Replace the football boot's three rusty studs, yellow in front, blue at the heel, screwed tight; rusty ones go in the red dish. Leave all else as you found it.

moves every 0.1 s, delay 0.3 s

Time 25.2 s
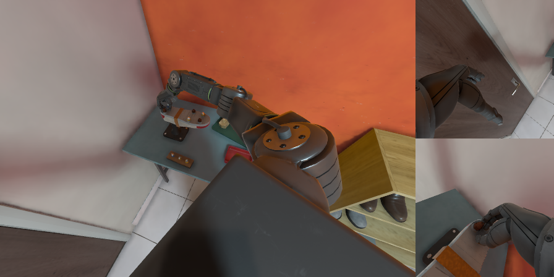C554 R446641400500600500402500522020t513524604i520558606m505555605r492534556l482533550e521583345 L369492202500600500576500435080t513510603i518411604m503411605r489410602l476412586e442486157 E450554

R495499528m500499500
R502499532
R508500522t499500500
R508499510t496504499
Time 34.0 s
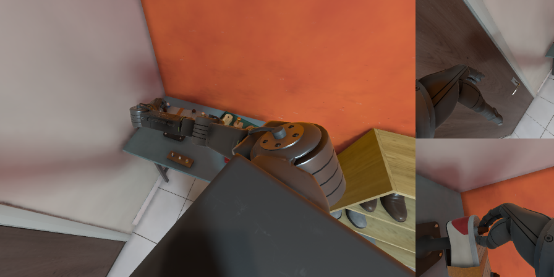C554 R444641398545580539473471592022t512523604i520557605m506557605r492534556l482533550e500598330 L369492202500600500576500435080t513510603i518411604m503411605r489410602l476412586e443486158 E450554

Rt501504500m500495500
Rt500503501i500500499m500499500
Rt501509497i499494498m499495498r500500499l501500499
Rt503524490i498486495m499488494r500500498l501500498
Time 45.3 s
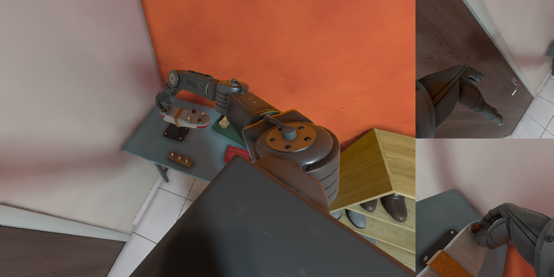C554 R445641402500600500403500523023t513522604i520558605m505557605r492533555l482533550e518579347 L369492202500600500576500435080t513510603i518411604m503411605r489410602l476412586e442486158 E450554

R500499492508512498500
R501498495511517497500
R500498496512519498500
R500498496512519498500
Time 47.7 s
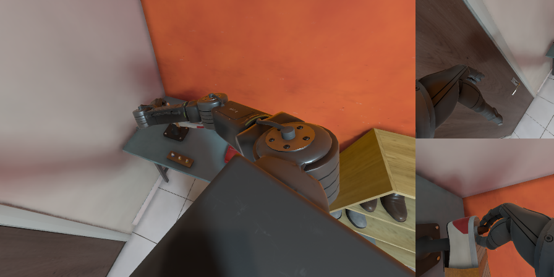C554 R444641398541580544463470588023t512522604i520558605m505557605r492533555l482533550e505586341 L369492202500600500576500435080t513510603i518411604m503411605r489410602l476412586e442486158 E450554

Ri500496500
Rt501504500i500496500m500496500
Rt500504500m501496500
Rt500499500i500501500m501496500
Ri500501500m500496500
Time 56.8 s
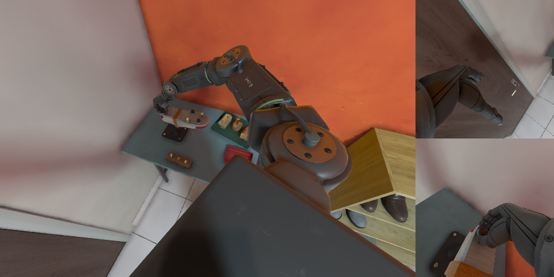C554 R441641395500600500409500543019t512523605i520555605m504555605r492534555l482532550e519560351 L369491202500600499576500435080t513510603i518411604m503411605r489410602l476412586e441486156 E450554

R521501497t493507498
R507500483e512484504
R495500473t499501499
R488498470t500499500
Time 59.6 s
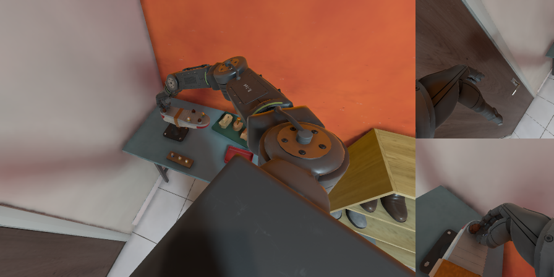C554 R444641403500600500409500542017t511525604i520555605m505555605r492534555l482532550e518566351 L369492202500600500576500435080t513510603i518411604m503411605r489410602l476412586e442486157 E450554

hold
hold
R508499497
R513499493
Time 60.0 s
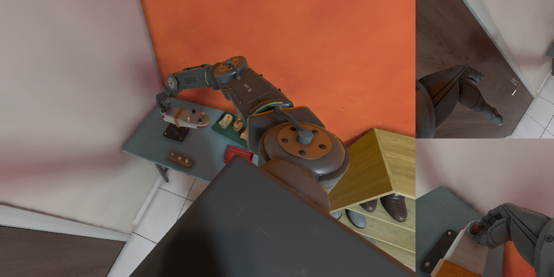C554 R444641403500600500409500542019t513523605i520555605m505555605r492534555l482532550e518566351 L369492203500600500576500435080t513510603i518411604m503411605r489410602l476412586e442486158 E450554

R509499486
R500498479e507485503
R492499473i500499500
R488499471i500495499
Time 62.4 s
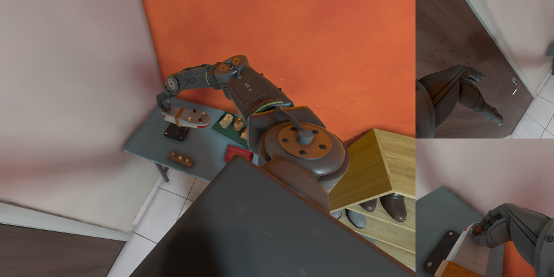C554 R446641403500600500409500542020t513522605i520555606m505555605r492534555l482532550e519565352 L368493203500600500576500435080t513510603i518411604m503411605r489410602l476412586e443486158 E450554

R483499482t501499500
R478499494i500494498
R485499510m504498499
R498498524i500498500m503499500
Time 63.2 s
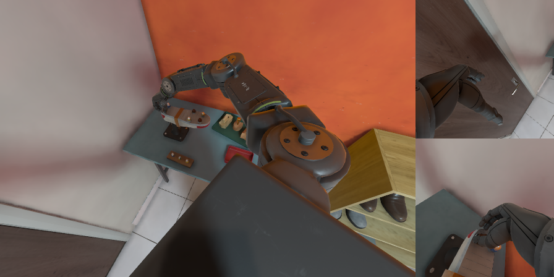C554 R442641401500600500409500542023t519519605i520554605m506555605r492534555l482532550e517564353 L368493202500600500576500435080t513510603i518411604m503411605r489410602l476412586e443487159 E450554

Rt497504499
Rt500501500
Rt502499501
hold
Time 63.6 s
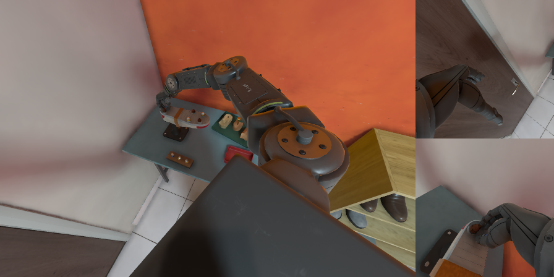C554 R444641403500600500409500542018t511524604i520555606m506555605r492534555l482532550e517566351 L369492203500600499576500435080t513510603i518411604m503411605r489410602l476412586e442486157 E450554

Rt501499500
hold
hold
R501499499
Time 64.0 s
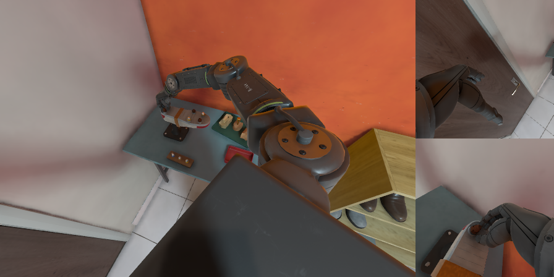C554 R445641403500600500409500542018t513524605i520555606m506555605r492534555l482532550e518565352 L369492202500600500576500435080t513510603i518411604m503411605r489410602l476412586e442486158 E450554

R505498497
R511498495
R511498490
R505499483
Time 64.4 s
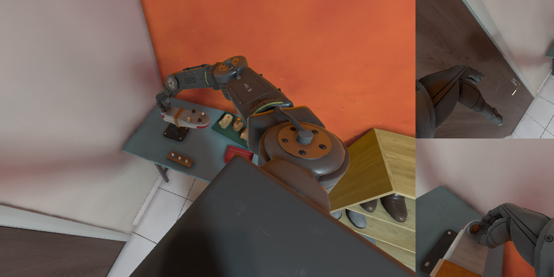C554 R445641403500600500409500542019t513524604i520555606m506555605r492534555l482532550e518565351 L369492202500600500576500435080t513510603i518411604m503411605r489410602l476412586e442486157 E450554

R496500475e502485503
R490500470i500497499e498484502
R486499476i500495498e490490501
R480499487i499494498m501498499e483502497
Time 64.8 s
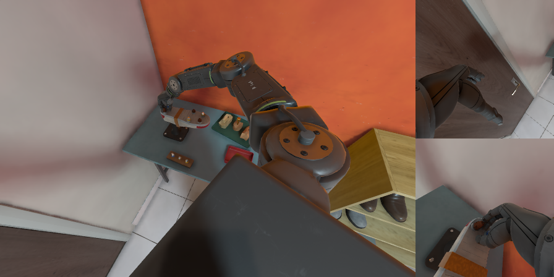C554 R447641400500600501409500542021t513524604i520559606m506555605r492534555l482532550e522563352 L369492202500600500576500435080t513510603i518411604m503411605r489410602l476412586e442486157 E450554

R481499501i499494498m502497499e478514495
R489498515i499495499m503499500e481523493
R508498524i500500501m501499500e495520496
R523500517i500502501e513508500
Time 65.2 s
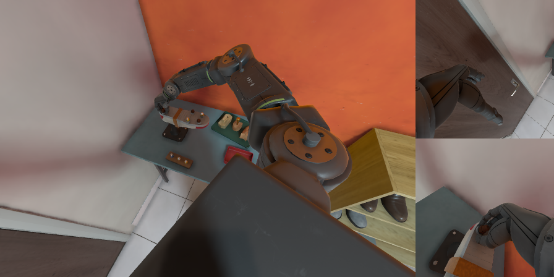C554 R442641395500600500410500543019t513524604i520555605m504556605r492534555l482532550e520559351 L369491202500600499576500435080t513510603i518411604m503411605r489410602l476412586e441486155 E450554

R525501504t495505500e521495503
R514501490t493506499m500501500e516489504
R501500477t498502499e507487504
R491499470e500485502
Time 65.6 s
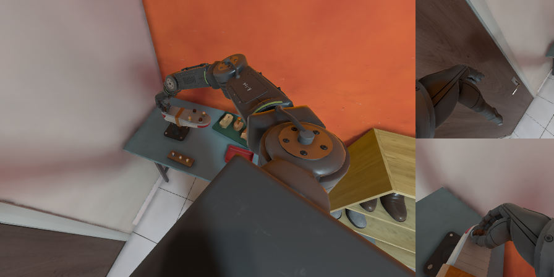C554 R445640403500600500409500542021t516520605i520554605m505555605r492534555l482532550e519565353 L368493203500600500576500435080t513510603i518411604m503411605r489410602l476412586e443486159 E450554

R485498474t501499500e491491501
R480498487i500494499e482502498
R481498502i500494499m504497500e478514495
R490498517i500495499m504498500
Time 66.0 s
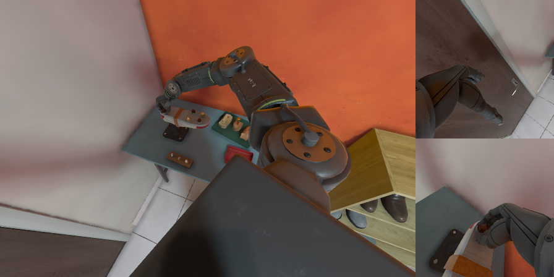C554 R446641396500600501410499543022t512524604i520560606m503558605r492534555l482532550e522560352 L369492202500600499576500435080t513510603i518411604m503411605r489410602l476412586e442486156 E450554

R506498526i501500500m501499500
R514500520i500501500
R515501512t494505499
Rt491508498i500501500
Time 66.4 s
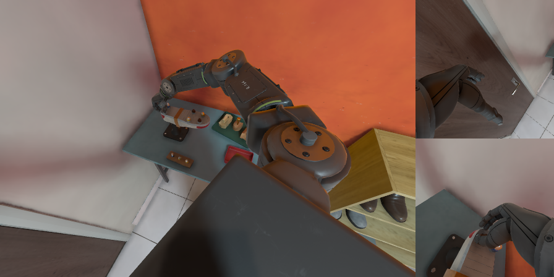C554 R441640399500600500409500542021t516520605i520553605m506555605r492534555l482532550e517562353 L368493202500600500576500435080t513510603i518411604m503411605r489410602l476412586e442487158 E450554

Rt495506499
Rt499501500
hold
Rt502499500
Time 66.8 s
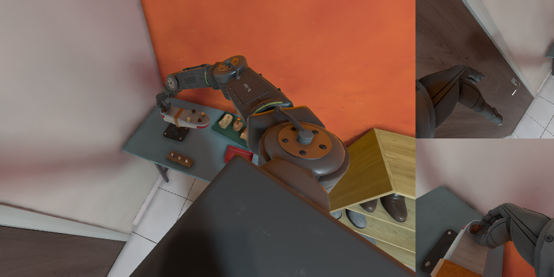C554 R444641403500600500409500542018t512524604i520555605m506555605r492534555l482532550e517565351 L369492203500600500576500435080t513510603i518411604m503411605r489410602l476412586e442486157 E450554

hold
Rt501499500
hold
hold
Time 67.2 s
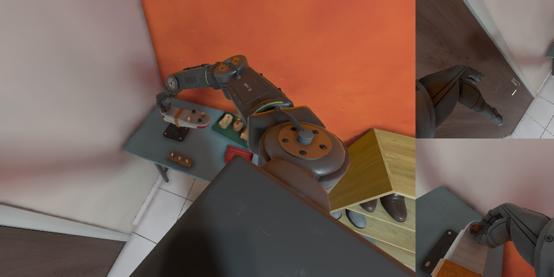C554 R445641403500600500409500542018t512524604i520555605m506555605r492534555l482532550e519565352 L369492202500600500576500435080t513510603i518411604m503411605r489410602l476412586e442486158 E450554

R507499497
R512499493
R508499486500499500500
R500499478
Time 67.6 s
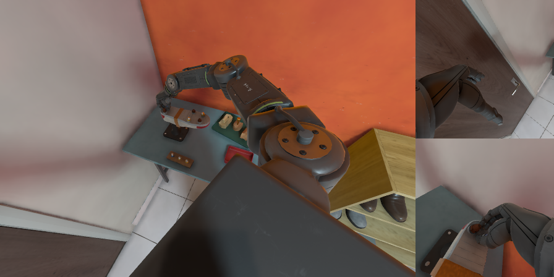C554 R445641403500600500409500542019t513523604i520555605m506555605r492534555l482532550e518565351 L369492202500600500576500435080t513510603i518411604m503411605r489410602l476412586e442486157 E450554

R492499472
R489499472499500500500e495485502
R483499482i499495499
R479500493i499494499m502498500
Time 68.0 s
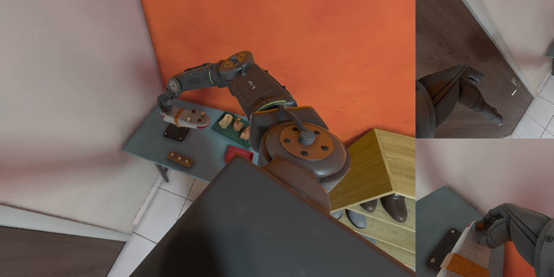C554 R446641399500600500409500542021t513523604i520559606m505555605r492534555l482532550e522563352 L369492202500600500576500435080t513510603i518411604m503411605r489410602l476412586e442486157 E450554

R484499508i499494499m503498500
R494498519i500497500m503501501
R509499522i500501500m501500500
R515500516t498505499
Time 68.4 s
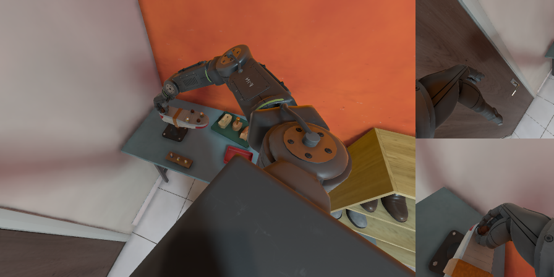C554 R441641395500600500410500543019t513523604i520555605m504555605r492534555l482532550e518559351 L369491202500600499576500435080t513510603i518411604m503411605r489410602l476412586e441486156 E450554

R513501509t493508499
Rt494509498
Rt498504499
Rt501500500
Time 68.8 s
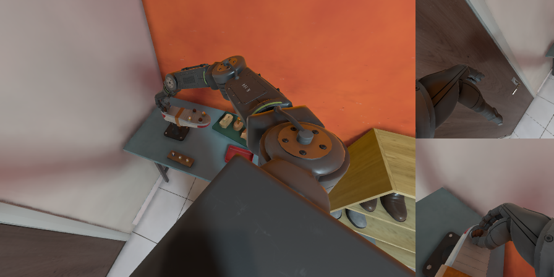C554 R444640403500600500409500542023t515519605i520554605m505555605r492534555l482532550e517565352 L368492203500600500576500435080t513510603i518411604m503411605r489410602l476412586e443486159 E450554

hold
hold
hold
hold
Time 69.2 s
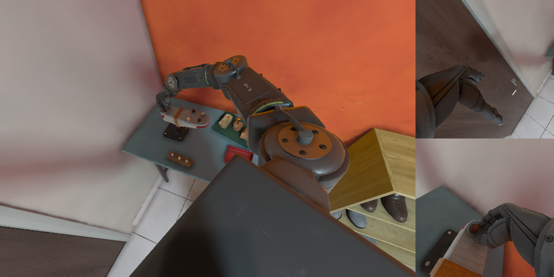C554 R445641403500600499409500542017t512525604i520555605m505555605r492534555l482532550e518565351 L369492202500600500576500435080t513510603i518411604m503411605r489410602l476412586e442486158 E450554

hold
R501499499
R504499497
R511498495501500500500
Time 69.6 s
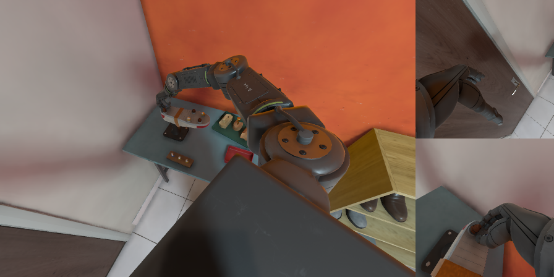C554 R445641403500600499409500542018t513524604i520555605m505555605r492534555l482532550e518565352 L369492202500600500576500435080t513510603i518411604m503411605r489410602l476412586e442486158 E450554

R511499490
R505499483
R496499475
R490500470e497484502
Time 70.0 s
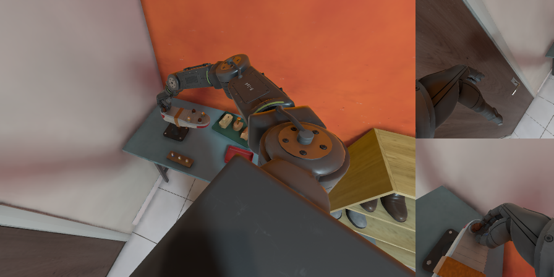C554 R446640402500600500409500542018t513524604i520555605m505555605r492534555l482532550e520565352 L369492202500600500576500435080t513510603i518411604m503411605r489410602l476412586e442486158 E450554

R486499476e491488500
R480499487i500494499m501498499e479500498
R481499501i500494499m503497499
R489498516i500495500m504499500
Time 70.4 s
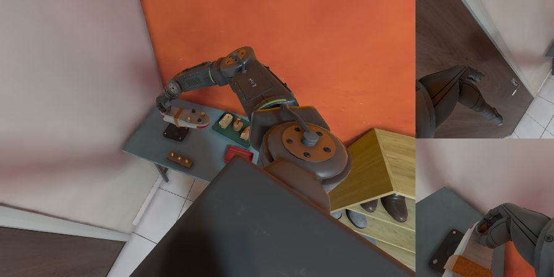C554 R446640396500600501410499543022t513524604i520559606m503558606r492534555l482532550e522561352 L369492202500600499576500435080t513510603i518411604m503411605r489410602l476412586e442486157 E450554

R505498525i500500501
R513500520
R515501512t494505499i500502500
R511501507t491508499
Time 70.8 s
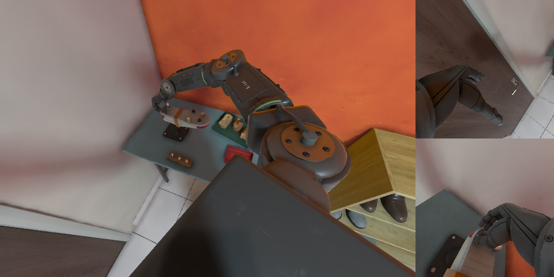C554 R441640399500600500409500542021t515520605i520553605m505555605r492534555l482532550e517562353 L368493202500600500576500435080t513510603i518411604m503411605r489410602l476412586e442487158 E450554

Rt494507499
Rt499502500m500501500
Rt501499500
Rt502498500
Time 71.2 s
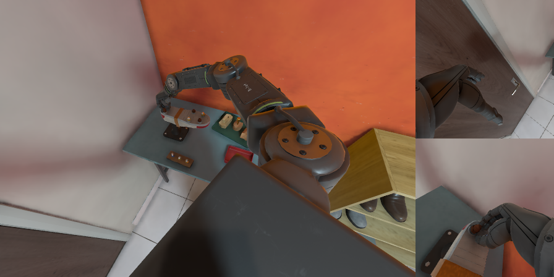C554 R444641403500600500409500542019t512524604i520555605m505555605r492534555l482532550e517565351 L369492203500600500576500435080t513510603i518411604m503411605r489410602l476412586e442486157 E450554

hold
hold
hold
hold
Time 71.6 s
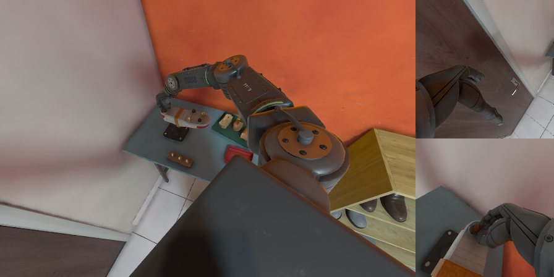C554 R445641403500600500409500542019t512524604i520555605m505556605r492534555l482532550e519565352 L369492202500600500576500435080t513510603i518411604m503411605r489410602l476412586e442486158 E450554

R507499497
R512499493
R509499486
R501499479
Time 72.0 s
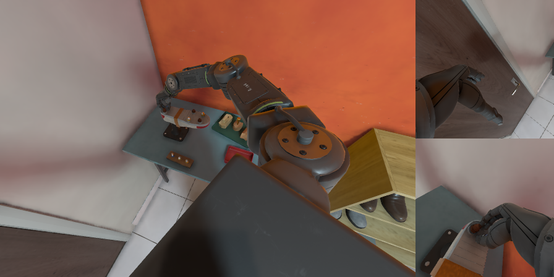C554 R445641403500600500409500542020t512523604i520555605m505556605r492534555l482532550e518565351 L369492202500600500576500435080t513510603i518411604m503411605r489410602l476412586e442486157 E450554

R492499473
R488499471i500495499e494485502
R483499482
R478499493i499494499m502497500
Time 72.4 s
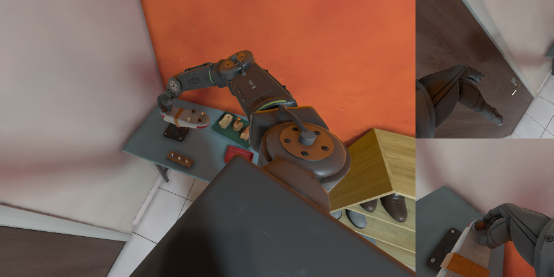C554 R446641399500600500409500542022t512523604i520560606m505556605r492534555l482532550e522563352 L369492202500600500576500435080t513510603i518411604m503411605r489410602l476412586e442486157 E450554

R484499509i499494499
R498498524i499498499m503498500
R511499524i500501500m501500500
R516500516t497504500
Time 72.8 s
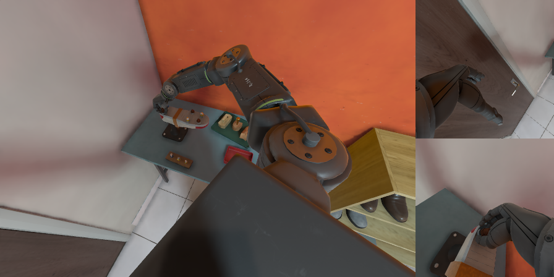C554 R441641395500600500409500542019t512523604i520555605m504556605r492534555l482532550e518559351 L369491202500600499576500435080t513510603i518411604m503411605r489410602l476412586e441486156 E450554

Rt492507499
R508501504t493509499
Rt498503499
Rt501500500
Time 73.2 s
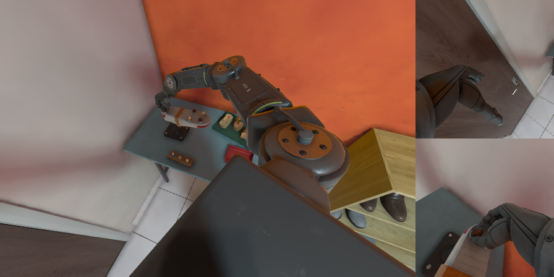C554 R444640403500600500409500542023t515519605i520555605m506555605r492534555l482532550e517565352 L369492203500600500576500435080t513510603i518411604m503411605r489410602l476412586e442486159 E450554

hold
hold
hold
hold
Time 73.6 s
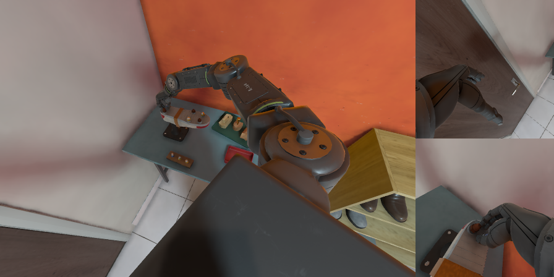C554 R445641403500600500409500542018t512524604i520555605m506555605r492534555l482532550e518565351 L369492202500600500576500435080t513510603i518411604m503411605r489410602l476412586e442486158 E450554

hold
hold
R507499496500501500500
R512499493
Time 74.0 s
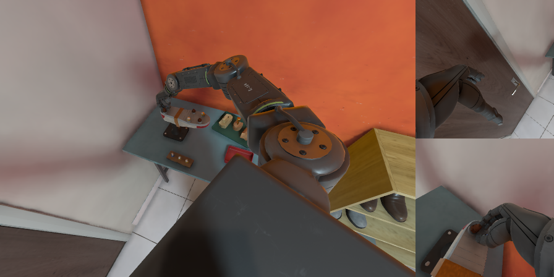C554 R445641403500600500409500542018t513524604i520555605m506555605r492534555l482532550e518565352 L369492203500600500576500435080t513510603i518411604m503411605r489410602l476412586e442486158 E450554

R508499486
R500499479e505486503
R492499473i500499500
R488499472
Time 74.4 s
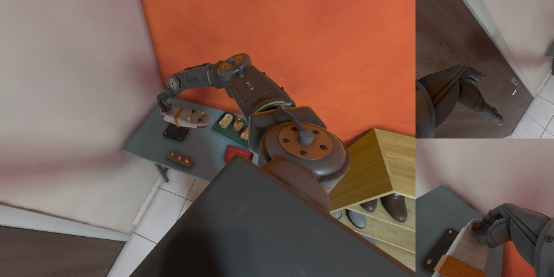C554 R447641402500600500410500543018t513524604i520555605m506555605r492534555l482532550e520564352 L369492202500600500576500435080t513510603i518411604m503411605r489410602l476412586e442486158 E450554

R483499482i500495499
R479499493i500494499m502498499
R485499508i500494499m503498500
R500498525i500499500m501498500
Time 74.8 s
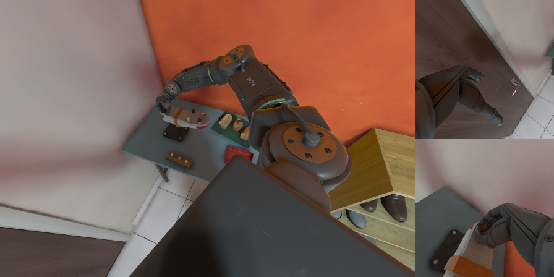C554 R445640396500600501410499544021t513524604i520559606m502557606r492534555l482532550e521559352 L369492202500600499576500435080t513510603i518411604m503411605r489410602l476412586e442486156 E450554

R511500524i500501500m501500500
R516501517t497503499i500502500
Rt491505499
Rt490508498
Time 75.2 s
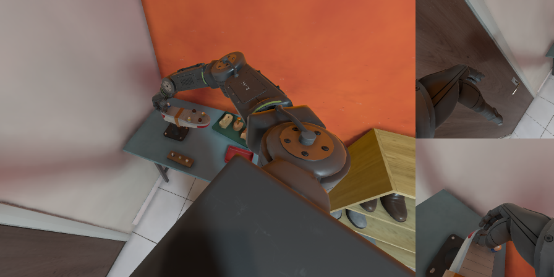C554 R442640401500600500410500543022t519520605i520553605m505555605r492534555l482532550e517563353 L369493202500600500576500435080t513510603i518411604m503411605r489410602l476412586e443487159 E450554

Rt497503499
hold
Rt502499500
Rt502499501
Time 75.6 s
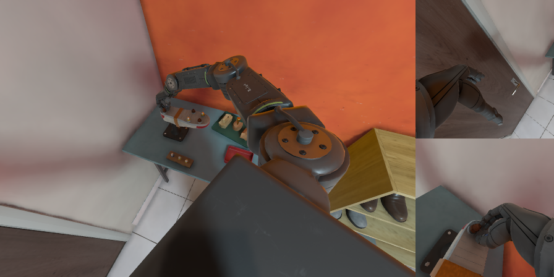C554 R444641403500600500410500543018t511524604i520555605m506555605r492534555l482532550e517565351 L369492203500600499576500435080t513510603i518411604m503411605r489410602l476412586e442486157 E450554

hold
hold
hold
R501499499
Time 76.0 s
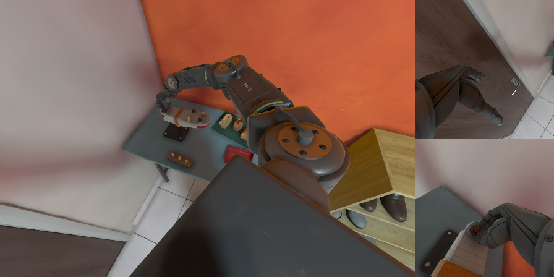C554 R445640403500600500410500543019t512524604i520555605m506555605r492534555l482532550e518565352 L369492202500600500576500435080t513510603i518411604m503411605r489410602l476412586e442486158 E450554

R505499497
R511498495500499500500
R511498490
R505499482e510487503
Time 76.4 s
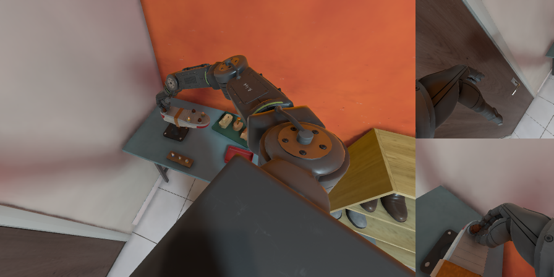C554 R445641403500600500410500543019t513523605i520555605m506555605r492534555l482532550e518565351 L369492202500600500576500435080t513510603i518411604m503411605r489410602l476412586e442486158 E450554

R496500475
R490500470
R486499477i499495499m499500500
R480499486i499494500
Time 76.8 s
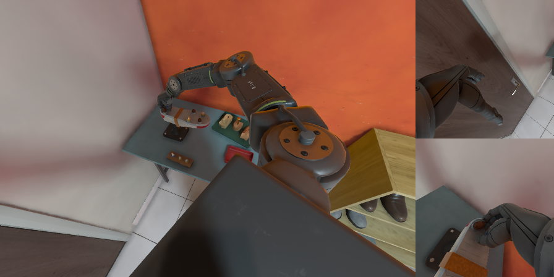C554 R447640400500600500409500542021t513523605i520559606m506555605r492534555l482532550e522563352 L369492202500600500576500435080t513510603i518411604m503411605r489410602l476412586e442486157 E450554

R481499500i499494499m503497500
R489498515i500495499
R508498524i500499500m502499500
R523500517i500502500m501500500
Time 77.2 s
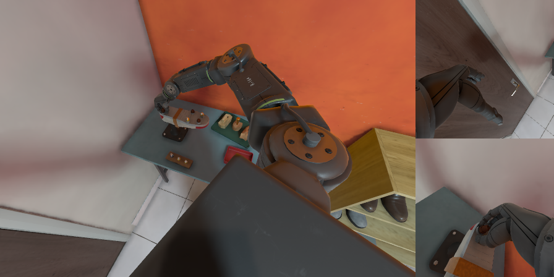C554 R442641395500600500410500543019t513523605i520556606m502555605r492534555l482532550e519559351 L369491202500600499576500435080t513510603i518411604m503411605r489410602l476412586e441486155 E450554

R525501504t495505499
R514501490t493506498e515487504
R501500478t498502499
R491499470
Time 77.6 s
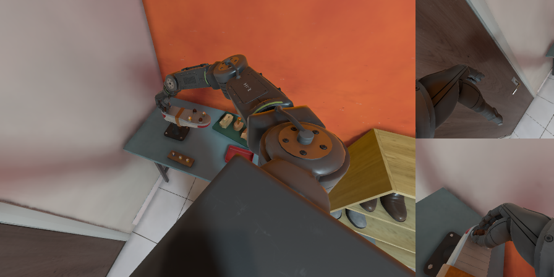C554 R445640403501600500409500542021t516520605i520554605m506555605r492534555l482532550e519565353 L368493203500600500576500435080t513510603i518411604m503411605r489410602l476412586e443486159 E450554

R485499474
R479499486i500494499m501498499
R481498500i500494499
R490498515i500495500m504499500
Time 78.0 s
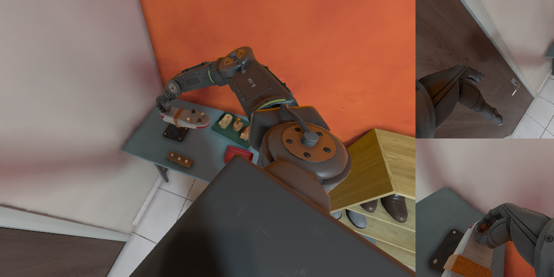C554 R445641396500600501410500543022t512524604i520560606m503558606r492534555l482532550e522560352 L369492202500600499576500435080t513510603i518411604m503411605r489410602l476412586e442486156 E450554

R509498524i500499500m501500500
R523500517i500501500
R525501504i500502500
R514501490t494506499
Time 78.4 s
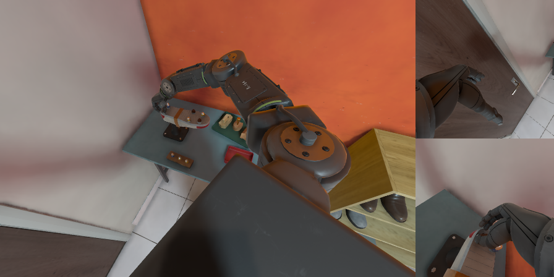C554 R441640399501600500409500542021t515520605i520553605m506555605r492534555l482532550e517562353 L368493202500600500576500435080t513510603i518411604m503411605r489410602l476412586e442487158 E450554

R500500478t499502500e507483503
R491499470
R486498474t501499500
R480498486i500495499
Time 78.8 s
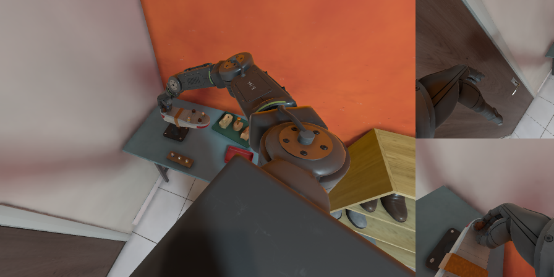C554 R446641400500600500409500542020t512524604i520558606m506555605r492534555l482532550e521564352 L369492203500600500576500435080t513510603i518411604m503411605r489410602l476412586e442486157 E450554

R481498501i500494499
R489498516i500495499m504499500
R505498525i500499500
R513500520i500501500
